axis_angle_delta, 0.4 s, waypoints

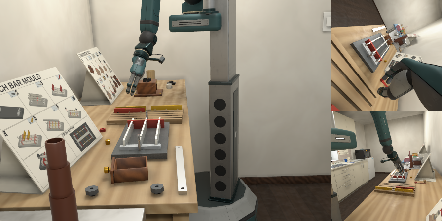R 175 559 134, 35 10 -93, -25 97 1, 23, tips 16 28 125, 21 66 126, 4 65 125. Base. Camera -435 1793 412, 34 -90 -26, -94 -34 -5

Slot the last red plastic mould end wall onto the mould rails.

position: 6.6 -9.3 -0.6; rotation: -0.05 -0.38 -0.93 7.1; gripper: 2.3; thumb: 0.0 0.0 0.0; index: 0.0 0.0 0.0
base: 0.0 0.0 0.0
